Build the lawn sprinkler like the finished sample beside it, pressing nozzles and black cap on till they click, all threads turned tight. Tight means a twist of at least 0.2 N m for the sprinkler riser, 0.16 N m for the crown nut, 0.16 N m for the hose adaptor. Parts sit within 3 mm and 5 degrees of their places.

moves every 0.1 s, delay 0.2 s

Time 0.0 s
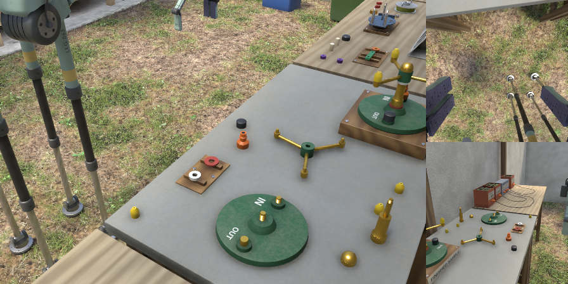C536 R489602529500600500435500424120e424563588

hold
B503501500
B512503500
B524505500
B536508500
B546510500
B554512500
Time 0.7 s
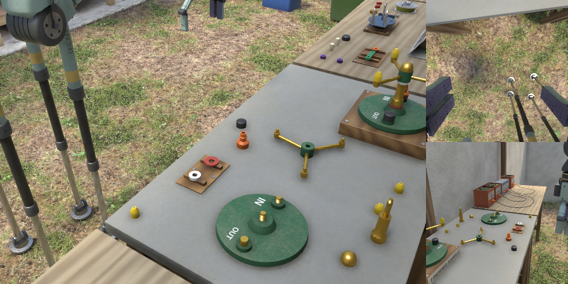C536 R495602526500600500435500424120e428563586

B558513500
B562514500
B562514500
B560514500
B555513500
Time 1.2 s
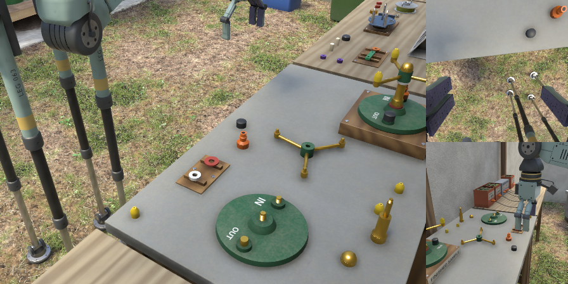C536 R523602511500600500435500424120e455563572

B548511500
B539509500
B529506500
B517503500
hold
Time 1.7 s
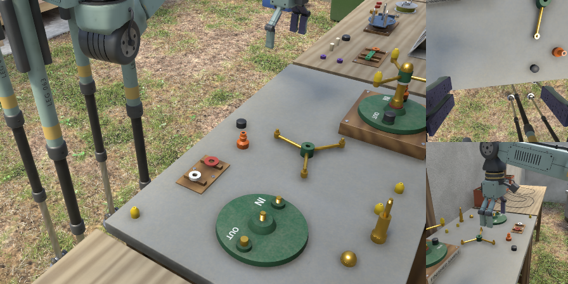C536 R548603498500600500435500424120e481563558

hold
hold
hold
hold
hold
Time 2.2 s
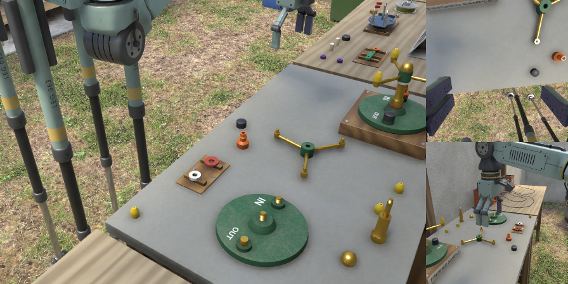C536 R550602497500600500435500424120e485563556

hold
R494507496500500500460
R487516492500500500460
R478527487500500500460
R471536483500500500460e491511509
R468541481500500500460e492511508
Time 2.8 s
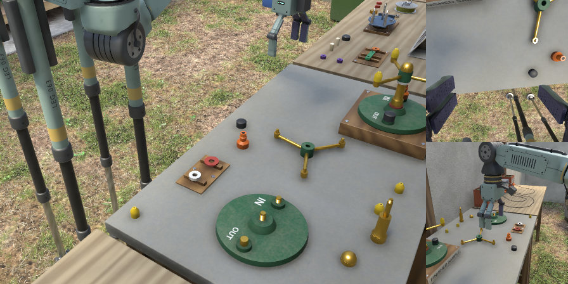C536 R546607495500600500435500424110e484564557

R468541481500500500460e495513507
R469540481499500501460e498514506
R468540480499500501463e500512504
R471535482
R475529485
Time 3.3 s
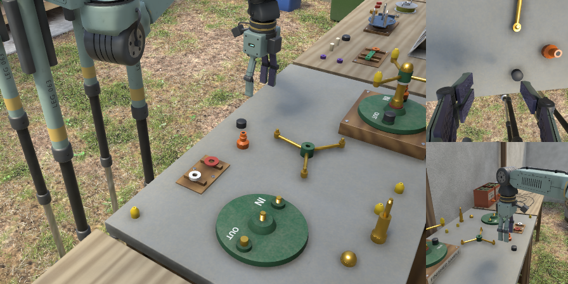C536 R529629485500600500435500424066e481571561

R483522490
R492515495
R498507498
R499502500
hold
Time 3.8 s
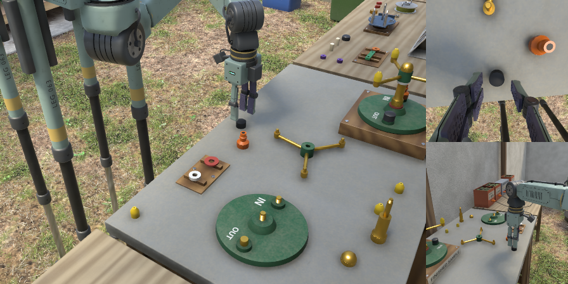C536 R519642479500600500435500424043e483576562

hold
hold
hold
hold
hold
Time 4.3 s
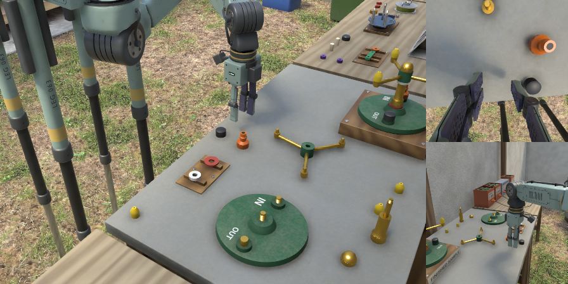C536 R519642479500600500435500424043e483576562

R500495500
R500491500
R500494500
hold
hold
B496498500
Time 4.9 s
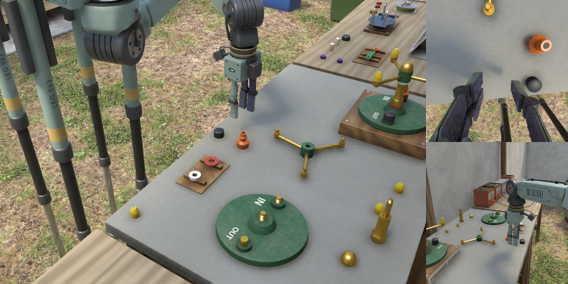C536 R519640479500600500435500424042e483575562

B485491500
R499499500 B474484500
R498497500500500499500 B470481500
R500499500 B474484500
B487492500
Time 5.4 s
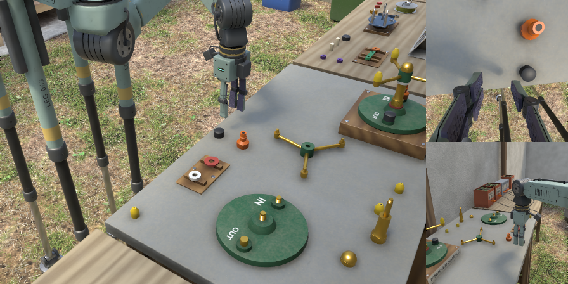C536 R510640480500600500435500424043e476575563

hold
hold
hold
hold
hold
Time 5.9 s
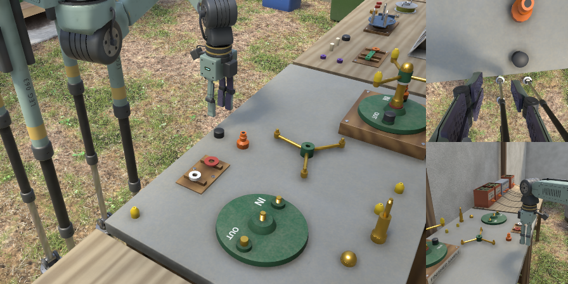C536 R505640481500600500435500424043e468575564

hold
R500497491
R500495481
R500499473
R500504470
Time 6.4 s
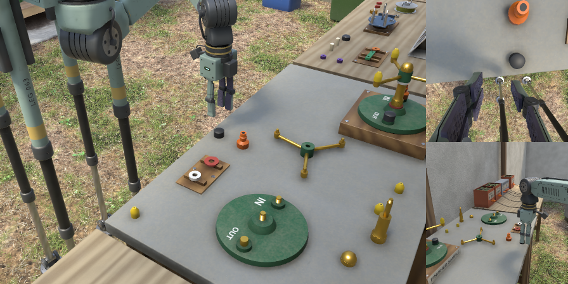C536 R504639478500600500435500424043e470575563

R500508478
R500510490
R500507497
hold
hold
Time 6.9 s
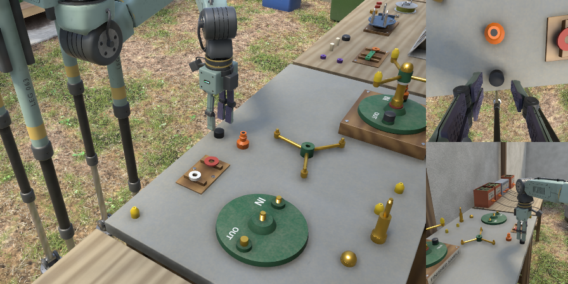C536 R504642468500600500435500424043e482574555

hold
R500508501e500500500
R501515501
R501515500
R500512500
R500507500
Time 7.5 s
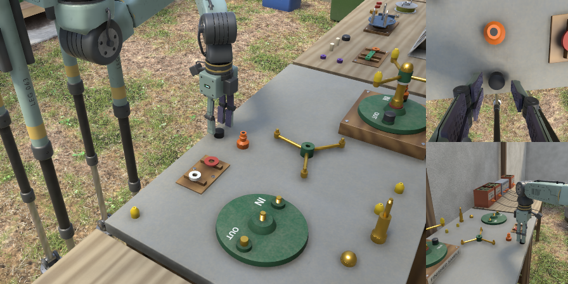C536 R505645468500600500435500424043e482575555

hold
hold
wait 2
R500500500500500500460
R500500500500500500460
R500500500500500500460
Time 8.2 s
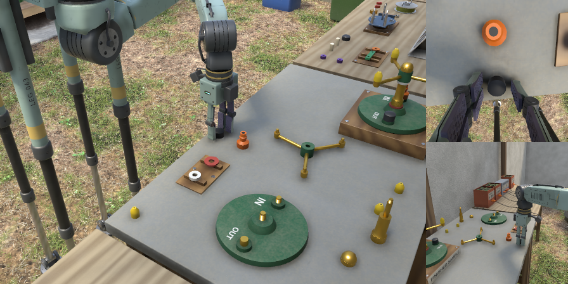C536 R505649468500600500435500424043e483577555

R500500500500500500462
hold
hold
hold
hold
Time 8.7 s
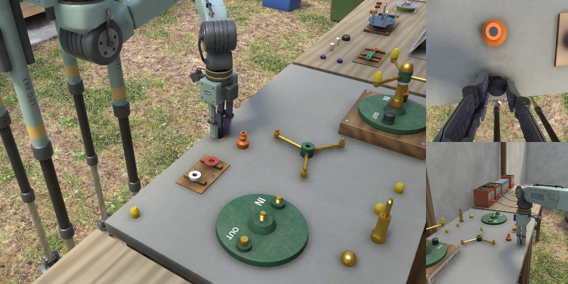C536 R505649468500600500435500424025e483577555

R500498500
R500491500
R500482498
R501475488
R503471477500499500500e516482481
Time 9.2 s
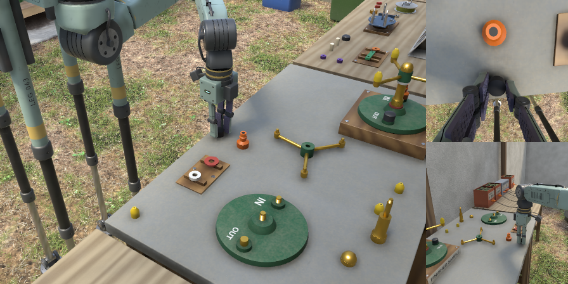C536 R505647468500600500435500424025e483576555

R504474465e525480470
R505479456e531483462
R505484450e534487456
R505489449e535500454
R506493449e534510453
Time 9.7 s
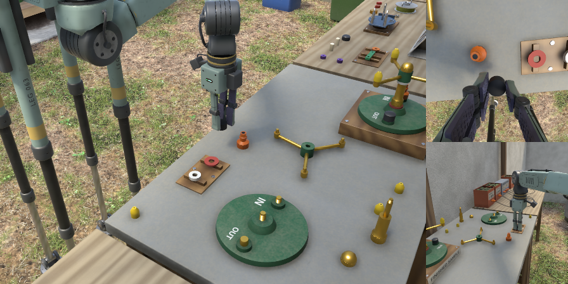C536 R506633453500600500436500423025e493567542

R506494448e529506451
R506496448e523499450
R506497448499499499500e518497449
R506499448e514498450
R506500448e511500450
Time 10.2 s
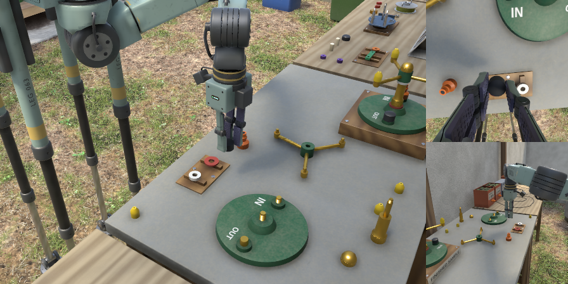C536 R509629425500600501436500423025e509568515

R506501449e508502450
R506502449e505503450
R506503449499499500500e503506450
R506504449e500506451
R506505456e497505457
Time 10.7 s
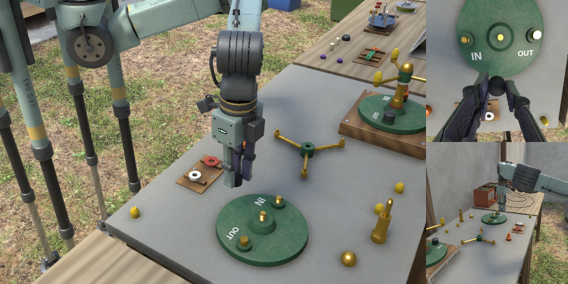C536 R512629396500600501437500423025e515568487

R505506464
R504507478
R503509490
R502506497
hold
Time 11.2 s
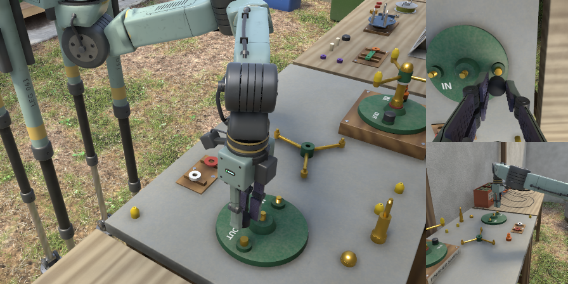C536 R514632375500600500437500422025e513571465

hold
R501506500
R501512500
R501514499
R501514500
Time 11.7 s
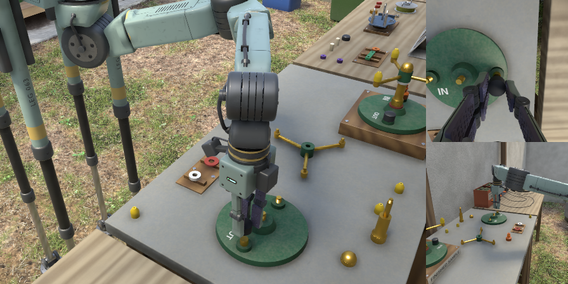C536 R515635374500600500437500422025e514573464

R500512500
R500509500
R500508500
R500508500e500500499
R500505500
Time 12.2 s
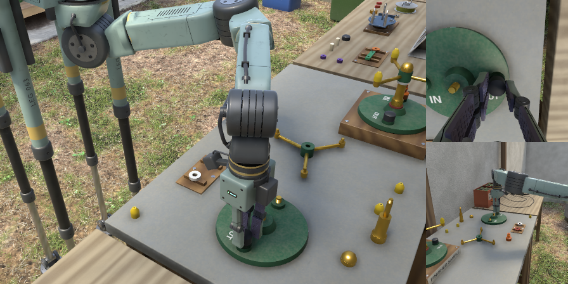C536 R515641374500600500437500422025e515577464

hold
hold
R500503500500500500510
R500503500500500500509
hold
R500500500
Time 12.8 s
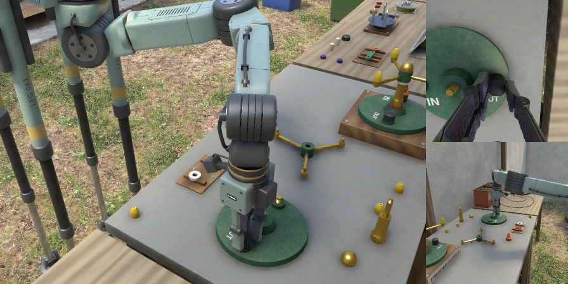C536 R515643374500600500437500422025e515576464

hold
hold
R500497500
R500492500
R500488500
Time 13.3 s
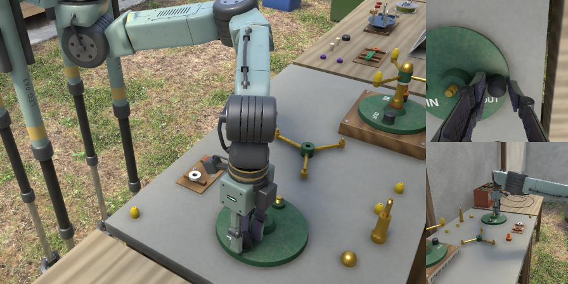C536 R515643374500600500437500422034e515577464

R500488500
R500491500
hold
R501499500
hold
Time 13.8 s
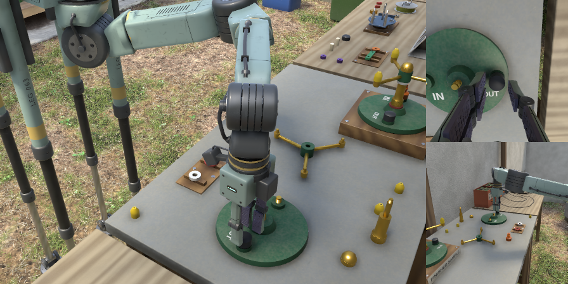C536 R515638374500600500437500422034e514575464

R500500500
R500500500500500500466
hold
R500500500
hold
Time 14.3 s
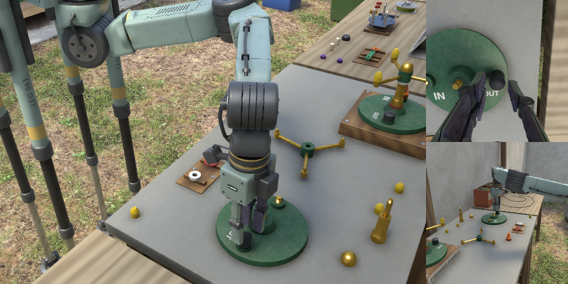C536 R515638374500600500437500422032e514575464

hold
hold
hold
hold
R500503500
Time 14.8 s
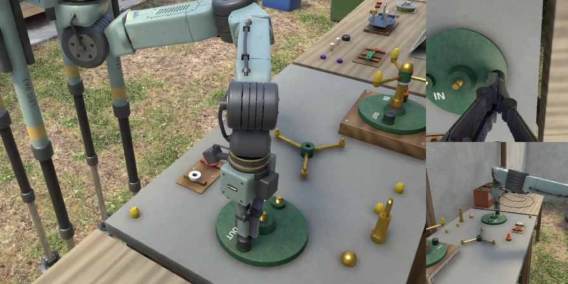C536 R515638374500600500437500422000e514575464

R500508500
R500511500
R500511500
R500514500501500500500
R500517500
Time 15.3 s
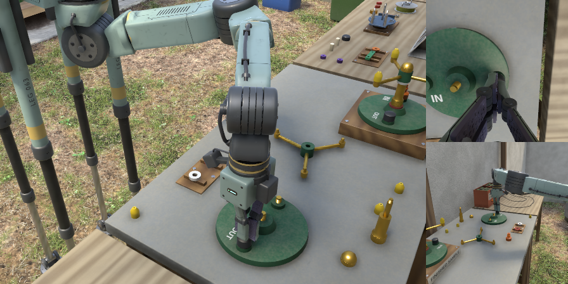C536 R515640374500600499437500422000e514576464

R500518499
Re501505500
hold
R500518500
R500512500
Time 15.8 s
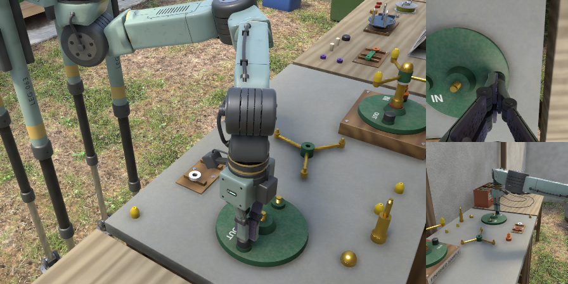C536 R515640374501600500438500422000e514576464

R500501500
R500496500
R500495500
R500496500
hold
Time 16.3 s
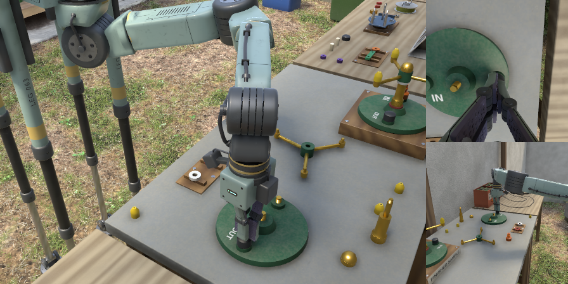C536 R515639373500600500437500422000e514576464

hold
hold
R500494503500500500540
R500488509500499500540e499489509
R501487524500497500540
R502489540500496500540
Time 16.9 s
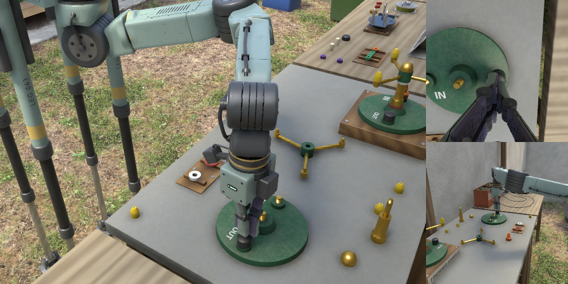C536 R515637374500600500438500422000e514575464

R502492549500495500537
R502494554500493500500e500492554
R502496556500492501500e496491555
R503496556500492501500e492493554
R503498555501492501500e489495553
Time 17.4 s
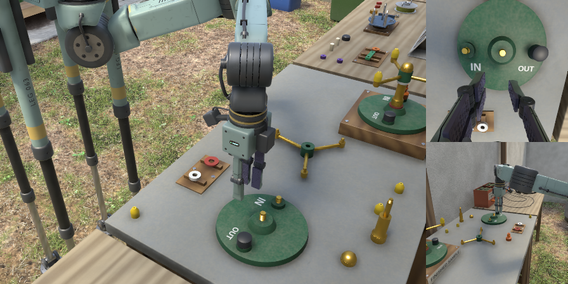C536 R516632399501600500446500416039e515569486

R502499557501491501500e486498554
R502500555501492500500e483499552
R502501555501492500500e479500551
R503503557501492501500e475501551
R503504553500493501500e474503547
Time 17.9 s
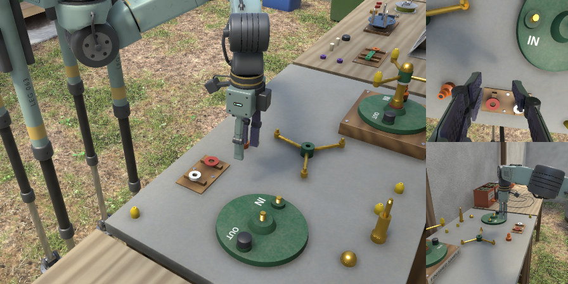C536 R518631429501600500459500409046e509567516

R502507548500494500500e474505541
R501509539501496500500e478506532
R501511526e486506520
R501510513501499501500
R500507505
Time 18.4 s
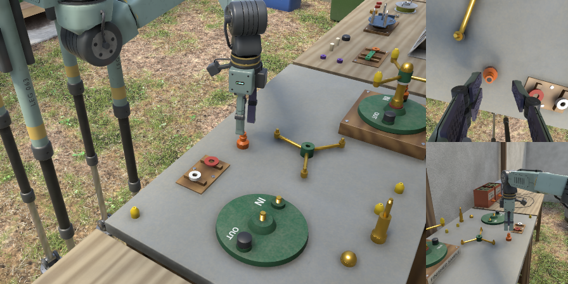C536 R519634454500600500470500405046e495569541

hold
hold
hold
R501507499
R502515499
R501522500
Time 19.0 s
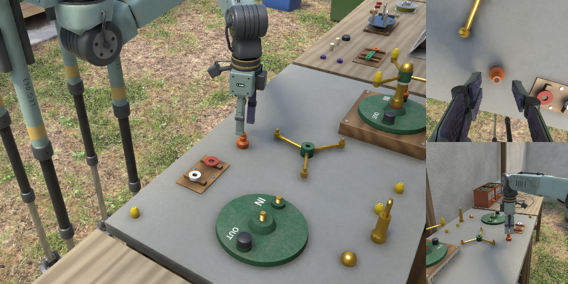C536 R519637457500600500470500405046e493571543

R500524500
R500520500
R500513500e501503500
R500506500
hold
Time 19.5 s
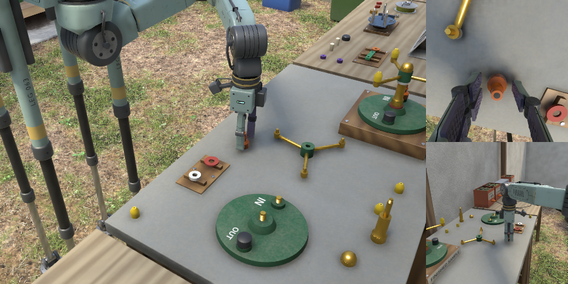C536 R519648456500600500470500405046e495576543

hold
R500500500500500499460
R500500500500500499460
R500500500500500500460
R500500500500500500460
hold
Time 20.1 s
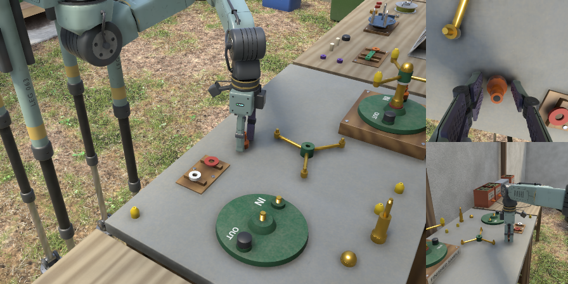C536 R519649456501600500470500405040e495576543

hold
hold
hold
R500499500
R500492499500498500500
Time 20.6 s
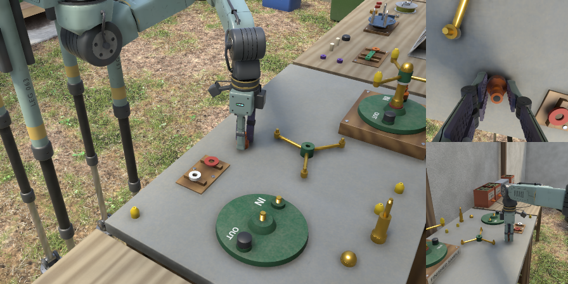C536 R519649456501600500470500405028e495576543

R501484497500496500500
R503478488500488500500
R506476477500479500500
R509478465500471501500e517479468
R512481458499465500500e520482461
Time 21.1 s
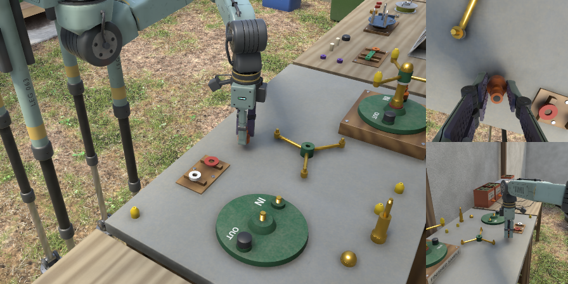C536 R520643454501600500479500402028e496573541

R513485453499459500500e524497459
R512489454499457500500e522501457
R513491453500457499500e519499456
R513493453500458499500e518504456
R513496452499458499500
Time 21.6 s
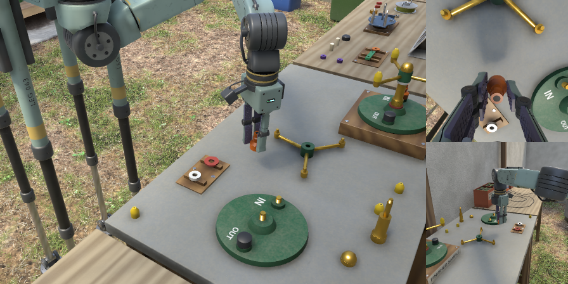C536 R526633431499600500546500411028e507567520

R512498454499463499500
R511500458499469499500
R509503467500478499500
R506506479500487500500
R503508490499494500500
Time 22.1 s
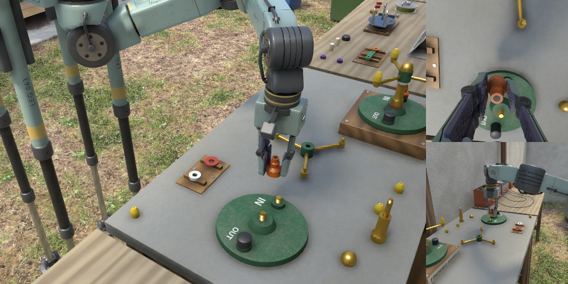C536 R532631406500600500593500463028e514567495

R502506498
hold
R500500500
hold
R500501500
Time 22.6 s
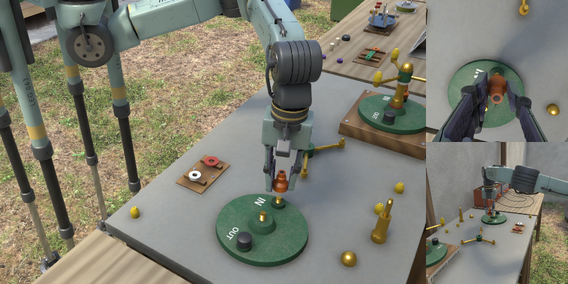C536 R534634400500600500597500475028e515569489

R500508500e500500499
R500515500
R500515500
R501512500
R500510500
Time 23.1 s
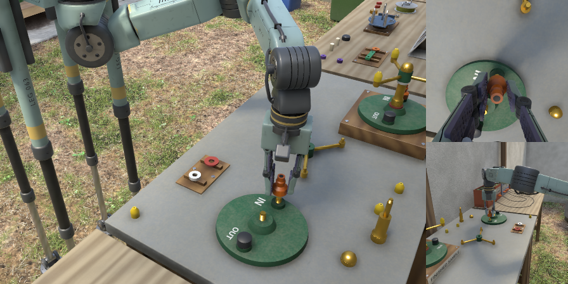C536 R534637400500600500597500475028e515570489

R500509500500504500500
R500507500500522500500
R500503499500542499500e502508500
R500503499500552499500
R500503499500554500500e502509500
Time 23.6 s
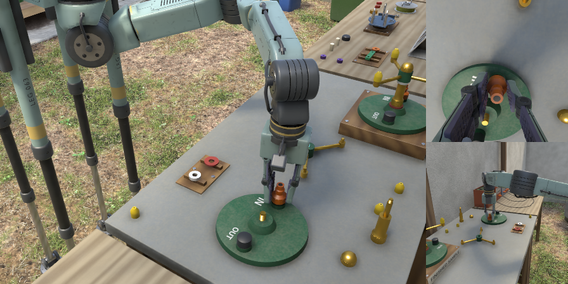C536 R534642400500600500592500462028e516574489

R500503499500554500500
R500503499500555500500e501506501
R500503499500555500500
R500503499500553500500
R500503499500554500500e501507502
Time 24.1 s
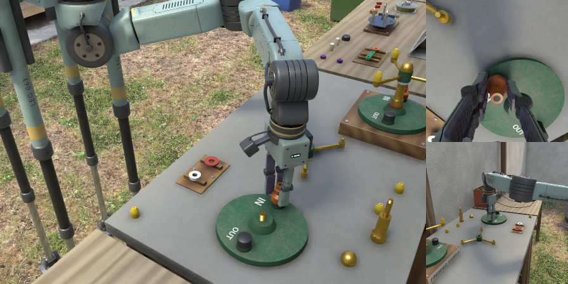C536 R534642400500600500518500402028e517578489

R500502499500554500500
R500502499500554500500
R500502499500553500500e501506500
R500502499500554500500
R500502499500555500500e501506499
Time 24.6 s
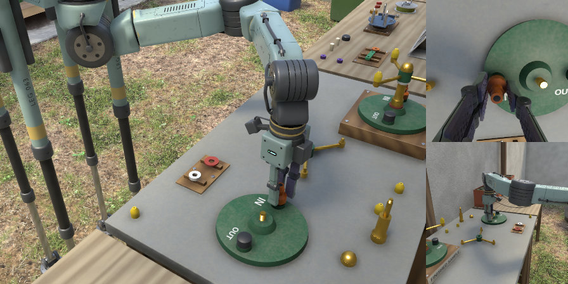C536 R534642401500600500427500432028e518582489

R500502499500553500500
R500502499500554500500e501506499
R500502499500554500500
R500502499500553500500e500503500
R500502499500553500500
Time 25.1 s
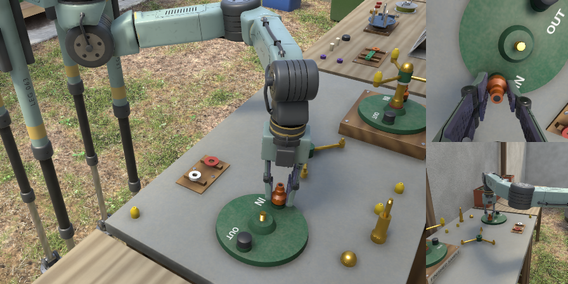C536 R534642401500600500403500526028e518585489

R500502499500554500500e500503501
R500502499500555500500
R500502499500554500500e501504500
R500502499500553500500
R500502499500554500500e500504501
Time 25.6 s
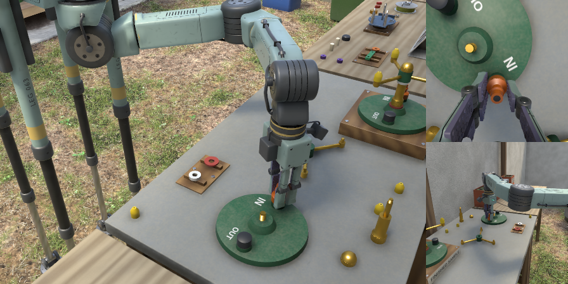C536 R534642401500600500469500595028e519587489

R500502499500554500500
R500502499500554500500e500503500
R500502499500554500500
R500502499500550500500e500502501
R500501499500532500500
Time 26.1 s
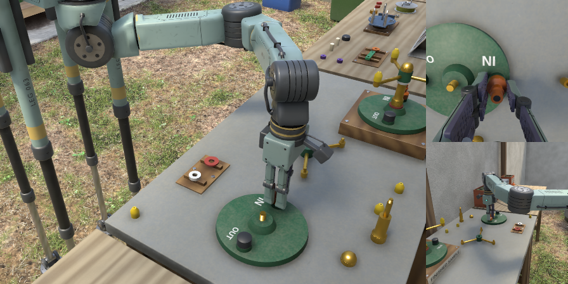C536 R534642400500600500564500577028e519589489

R500501499500512500500
hold
hold
R500501500500500500510
hold
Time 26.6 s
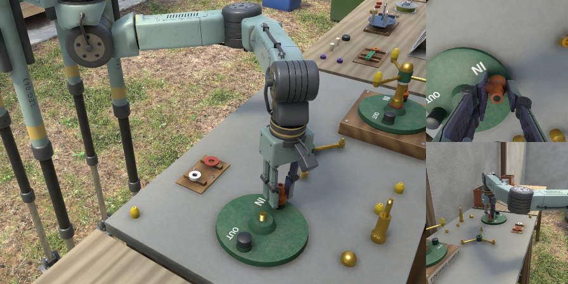C536 R534642400500600500592500538028e519589489

hold
R500500500
R500500500500496500500
R500500500500476500500
R500500500500456500500e500498500
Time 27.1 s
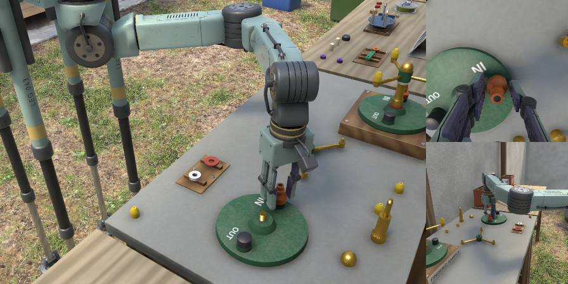C536 R534642400500600500592500538038e519589489

R500500500500447500500
R500500500500445499500e499494502
R500500500500444500500
R500499500500446500500
R500499500500445500500e500496500
